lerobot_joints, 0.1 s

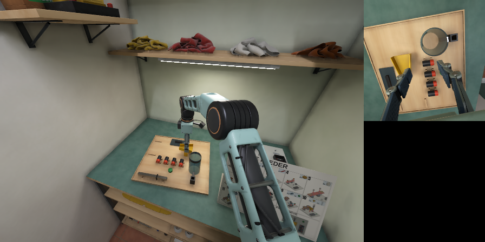R joints -29 50 7 65 -6 66 111, 562 331 188, 0 -1 -100, -97 -25 0, 66. Torso joints 400. Base. Camera 3 165 755, 78 28 -56, 33 -94 0
{"j1.pos": -28.6, "j2.pos": 49.8, "j3.pos": 6.6, "j4.pos": 64.9, "j5.pos": -6.3, "j6.pos": 66.1, "j7.pos": 111.1, "grip.pos": 48, "t1.pos": 400.3, "forward.pos": 0.0, "left.pos": 0.0, "turn_left.pos": 0.0}

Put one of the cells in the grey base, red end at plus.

{"j1.pos": -32.2, "j2.pos": 52.9, "j3.pos": 5.1, "j4.pos": 65.7, "j5.pos": -5.0, "j6.pos": 61.6, "j7.pos": 119.3, "grip.pos": 48, "t1.pos": 400.3, "forward.pos": 0.0, "left.pos": 0.1, "turn_left.pos": 0.0}
